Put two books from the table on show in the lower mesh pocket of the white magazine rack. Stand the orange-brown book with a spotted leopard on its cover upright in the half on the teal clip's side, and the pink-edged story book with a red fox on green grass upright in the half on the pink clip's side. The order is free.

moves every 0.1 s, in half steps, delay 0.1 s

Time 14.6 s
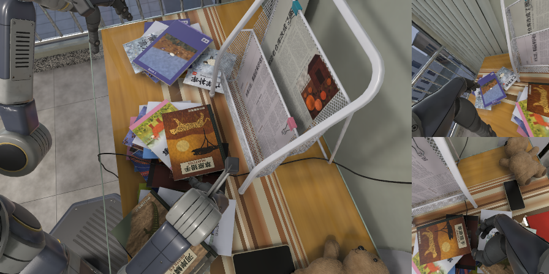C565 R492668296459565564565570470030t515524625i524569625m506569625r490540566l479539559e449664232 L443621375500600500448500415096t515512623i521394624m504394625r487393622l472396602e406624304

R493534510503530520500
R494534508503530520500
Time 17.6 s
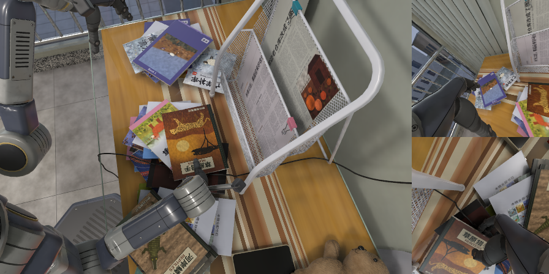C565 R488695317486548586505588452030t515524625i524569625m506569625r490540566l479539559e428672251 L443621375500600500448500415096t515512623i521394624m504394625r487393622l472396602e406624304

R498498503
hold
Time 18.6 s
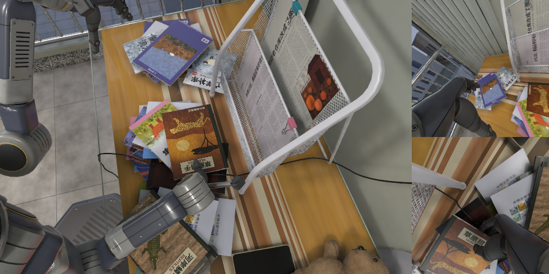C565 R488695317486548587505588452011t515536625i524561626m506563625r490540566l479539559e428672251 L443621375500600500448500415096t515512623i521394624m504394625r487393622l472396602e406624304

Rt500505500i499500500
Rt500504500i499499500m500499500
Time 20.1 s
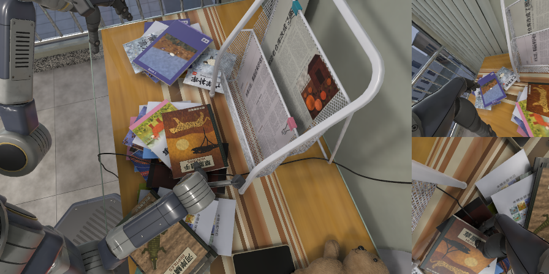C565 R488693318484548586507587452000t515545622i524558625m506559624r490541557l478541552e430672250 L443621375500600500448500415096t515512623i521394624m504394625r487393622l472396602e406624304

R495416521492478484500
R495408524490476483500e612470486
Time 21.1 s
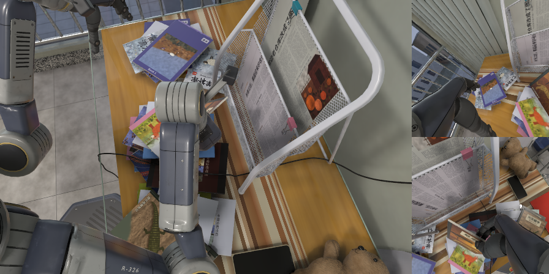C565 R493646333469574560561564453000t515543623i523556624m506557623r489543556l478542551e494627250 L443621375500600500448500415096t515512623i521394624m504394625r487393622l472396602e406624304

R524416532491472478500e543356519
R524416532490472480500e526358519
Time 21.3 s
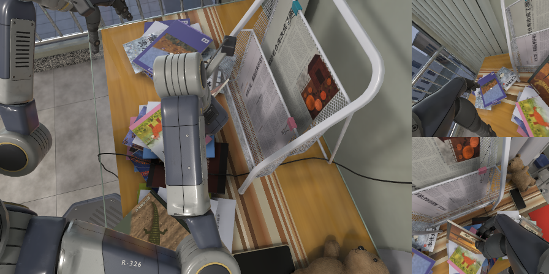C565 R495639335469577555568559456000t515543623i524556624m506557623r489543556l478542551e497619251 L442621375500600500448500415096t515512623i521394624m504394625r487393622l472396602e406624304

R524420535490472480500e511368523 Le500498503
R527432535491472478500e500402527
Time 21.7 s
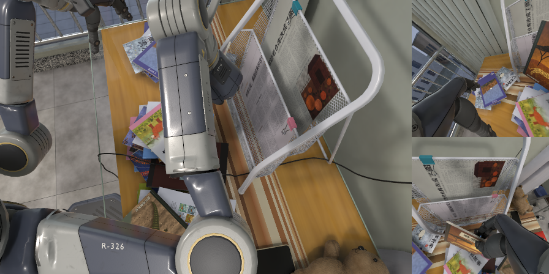C565 R501623342471586541584543469000t515543623i524556624m506557623r489543556l478542551e500591256 L442621375500600500448500415096t515512623i521394624m504394625r487393622l472396602e406624304

R532476538488472479500e495482541
R532484538491472478500
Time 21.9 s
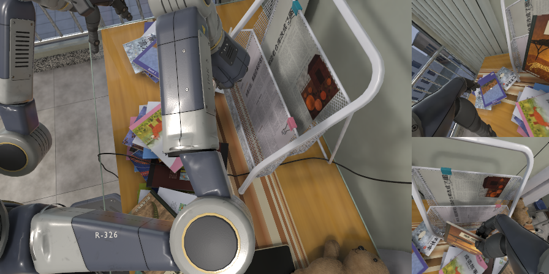C565 R504619346474590534591535476000t515543623i524556624m506557623r489543556l478542551e500587261 L442621375500600500448500415096t515512623i521394624m504394625r487393622l472396602e406624304

R533490536489472477500
R533492536489472477500
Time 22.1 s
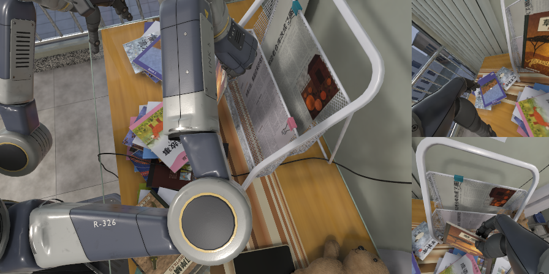C565 R509618350478594527595527485000t515543623i524556624m506557623r489543556l478542551e499585265 L443621375500600500448500415096t515512623i521394624m504394625r487393622l472396602e406624304

R532492538491472478500
R530490537490472480500
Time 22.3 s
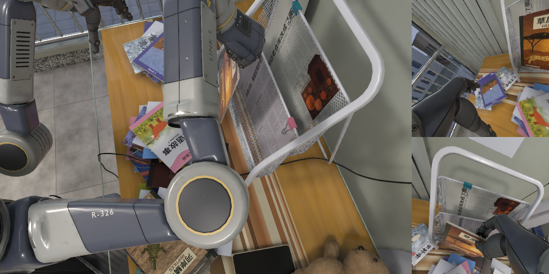C565 R513617354483596520598519495000t515543623i524556624m506558623r489543556l478542551e498584269 L442621375500600500448500415096t515512623i521394624m504394625r487393622l472396602e406624304

R528492533490474480500
R524494528493478482500
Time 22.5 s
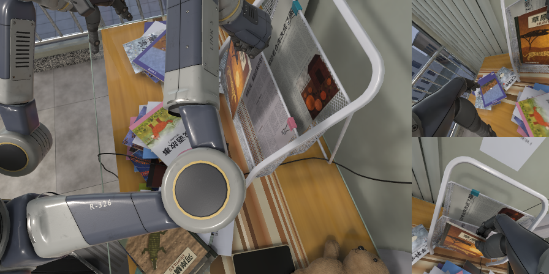C565 R517617358488598515599511505000t515543623i524556624m506558623r489543556l478542551e498583272 L442621375500600500448500415096t515512623i521394624m504394625r487393622l472396602e406624304

R516494522495484486500e494492518
R507494510498492493500e496492509
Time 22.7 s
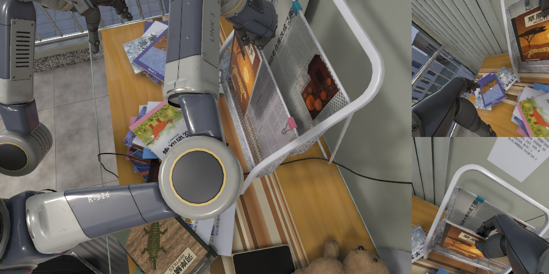C565 R521616362494599510599504515000t515543623i524556624m506558623r489543556l478542551e497581276 L442621375500600500448500415096t515512623i521394624m504394625r487393622l472396602e406624304

R500496503500498497500
hold
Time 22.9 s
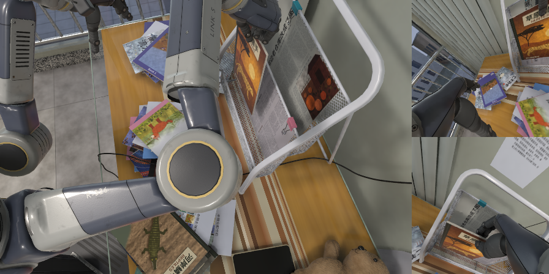C565 R522616363496600509598503517000t515543623i524556624m506558623r489543556l478542551e496581276 L442621375500600500448500415096t515512623i521394624m504394625r487393622l472396602e406624304

hold
hold
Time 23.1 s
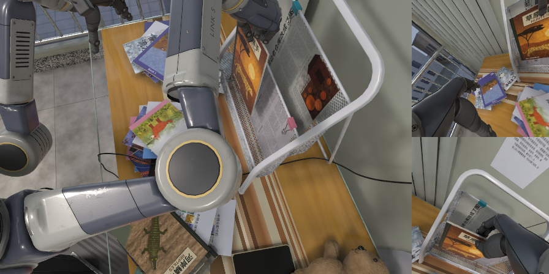C565 R522616363496600509598502518000t515544623i524556624m506558623r489543556l478542551e496581276 L442621375500600500448500415096t515512623i521394624m504394625r487393622l472396602e406624304

Rt505528484
R494498498
hold
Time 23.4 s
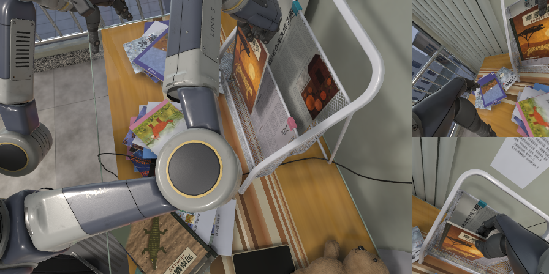C565 R522616363496600509598502517000t515544623i525556625m506558623r489543556l478542551e496581276 L442621375500600500448500415096t515512623i521394624m504394625r487393622l472396602e406624304

hold
hold
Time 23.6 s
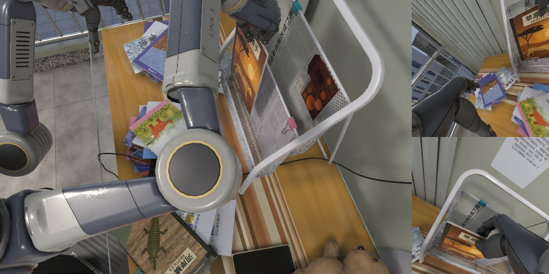C565 R522616363496600509598502517000t515544623i525556625m506558623r489543556l478542551e496581276 L442621375500600500448500415096t515512623i521394624m504394625r487393622l472396602e406624304

R494500508500502500500
R491506518502504501500
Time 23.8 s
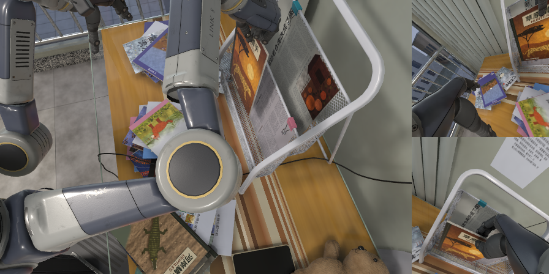C565 R522616363496600509598502517000t515544623i525556625m506558623r489543556l478542551e496581276 L442621375500600500448500415096t515512623i521394624m504394625r487393622l472396602e406624304

R493514522502506501500
R497522520500506500500t506528485i496485493
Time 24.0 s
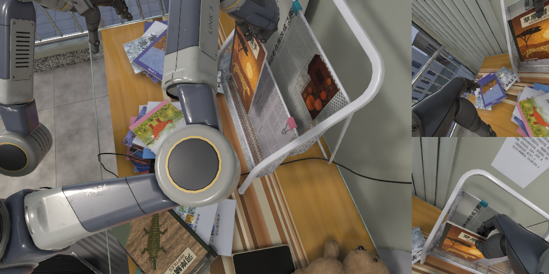C565 R521617365496599509599503516000t515544623i525556625m506558623r489543556l478542551e496582278 L442621375500600500448500415096t515512623i521394624m504394625r487393622l472396602e406624304

R501532513500504500500
R501540506
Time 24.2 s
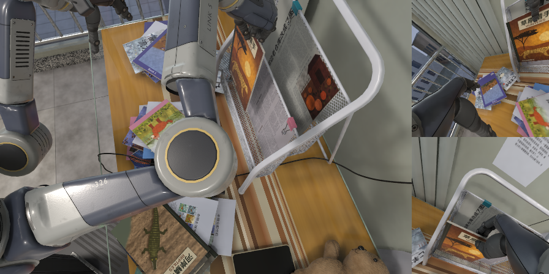C565 R521621368496599509599503513000t515544623i524556625m506558623r489543556l478542551e495584282 L442621375500600500448500415096t515512623i521394624m504394625r487393622l472396602e406624304

R502544501500502503500
R500546500499502504500e502524504
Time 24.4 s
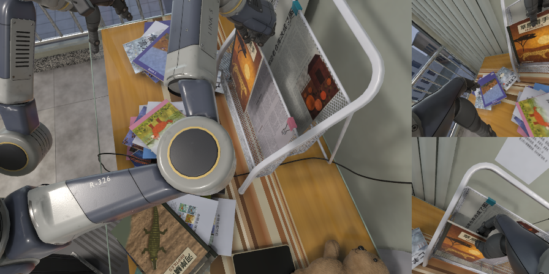C565 R522626369495599509599503513000t515544623i524556625m506558623r489543556l478542551e496587282 L442621375500600500448500415096t515512623i521394624m504394625r487393622l472396602e406624304

R497544500499500504500e502518501
R496540499499500504500
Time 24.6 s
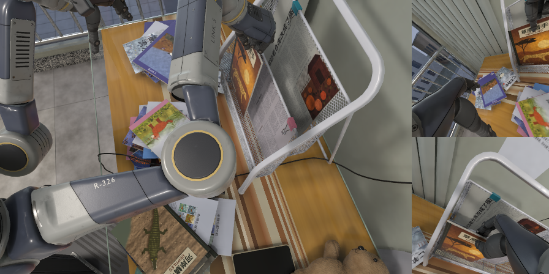C565 R522630369494599509599505512000t515544623i524556625m506558623r489543556l478542551e496588282 L443621375500600500448500415096t515512623i521394624m504394625r487393622l472396602e406624304

R497532498499500504500
R498522499
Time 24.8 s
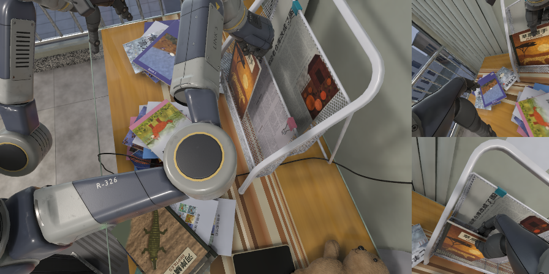C565 R522635369492599509599507512000t515544623i524556625m506558623r489543556l478542551e496590282 L442621375500600500448500415096t515512623i521394624m504394625r487393622l472396602e406624304

R498516499
R497510498500500500500
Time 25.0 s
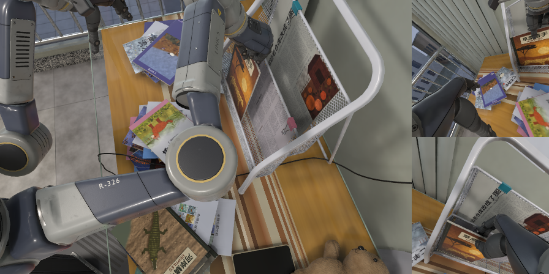C565 R522638369491599509599508512000t515544623i524556625m506558623r489543556l478542551e496593282 L442621375500600500448500415096t515512623i521394624m504394625r487393622l472396602e406624304

R497504498
hold
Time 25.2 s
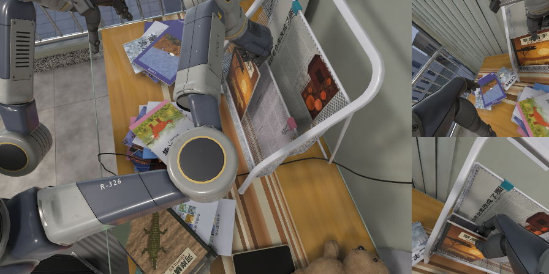C565 R522639369491599509599508512000t515544623i524556624m506558623r489543556l478542551e496593281 L442621375500600500448500415096t515512623i521394624m504394625r487393622l472396602e406624304

hold
hold
